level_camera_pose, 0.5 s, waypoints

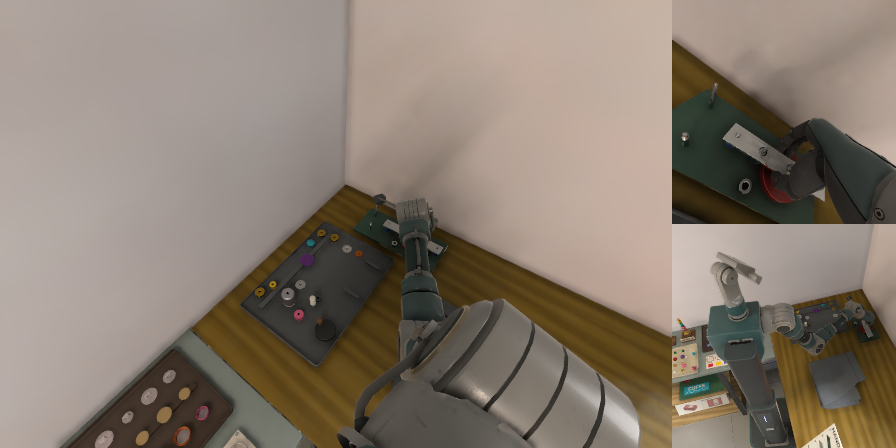R 233 718 597, -1 100 1, 59 -1 80, 25, tips 15 26 124, 24 66 125, 7 67 125, -10 43 56, -22 42 51. Base. Head -46 48. Camera 763, 0 75 67, 100 0 0
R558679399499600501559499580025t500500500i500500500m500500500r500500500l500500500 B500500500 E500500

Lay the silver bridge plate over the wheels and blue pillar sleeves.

R558680399499600501559499581011t500499500i500499500m500499500
